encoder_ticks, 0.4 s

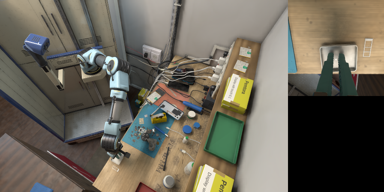R joints 57 64 -52 78 -127 -62 -68, 215 -772 18, 0 -1 -100, -76 -65 1, 10. Torso joints 590. Camera 317 -1052 970, 14 56 -82, 96 -28 -3
2700,2777,1460,2940,605,1342,1278,10,590

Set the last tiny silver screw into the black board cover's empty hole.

2699,2778,1459,2939,604,1342,1279,7,590
